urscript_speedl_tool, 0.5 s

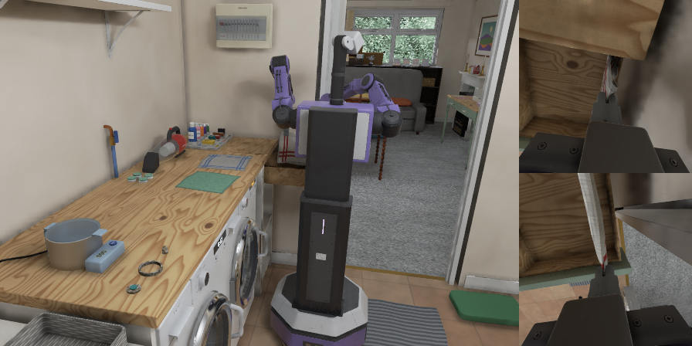R 400 549 2227, 0 100 0, 21 0 98, 3. L 171 547 2278, 0 100 0, 21 0 98, 2. Base. Camera 1509, 0 33 94, 100 -1 0

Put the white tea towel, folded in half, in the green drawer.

speedl(in_tool([-0.001, -0.001, 0.009, 0.00, 0.00, 0.00]), a=5) # right
rq_move(246) # right
speedl(in_tool([0.000, 0.000, 0.010, 0.00, 0.00, 0.00]), a=5) # left
rq_move(246) # left
set_base([0.000, 0.000, 0.000])
